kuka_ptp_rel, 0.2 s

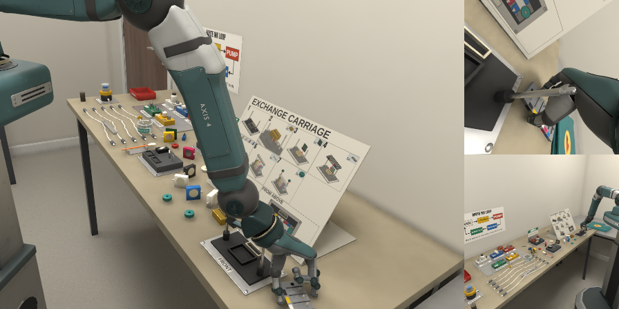R joints 94 79 81 -24 -36, 9 -630 9, -36 -17 -92, 40 -92 1, 38, tips 14 11 124, 15 84 125, 6 44 69. Torso joints 836. Base. Camera -520 -528 541, 90 8 -42, 12 -99 7

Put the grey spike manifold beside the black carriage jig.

PTP_REL {A1 0.00, A2 -0.08, A3 0.05, A4 0.02, A5 0.00}
GRIP(41.4)
SET_thumb({thumb_x 1.2, thumb_y 0.4, thumb_z -0.2})
SET_middle({middle_x 0.0, middle_y -0.2, middle_z 3.6})
